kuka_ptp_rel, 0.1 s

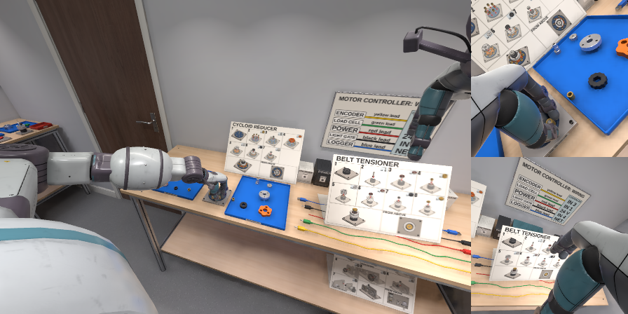R joints 98 22 -50 106 51 -115 60, 693 0 483, 0 0 -100, 100 0 0, 119, tips 21 -13 152, 30 130 154, 6 130 155. L joints 18 83 -24 108 48 -39 45, 595 554 36, 3 1 -100, -99 -10 -3, 7, tips 22 -43 154, 34 -69 155, 9 -72 155. Torso joints 519. Camera 154 59 665, 64 56 -53, 66 -75 0

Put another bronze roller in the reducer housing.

L: PTP_REL {A1 -0.02, A2 0.04, A3 0.00, A4 0.03, A5 -0.01, A6 0.02, A7 0.05}
L: GRIP(22.6)
L: SET_index({index_x -0.1, index_y -2.0, index_z -1.1})
L: SET_middle({middle_x 0.0, middle_y -1.8, middle_z 0.0})
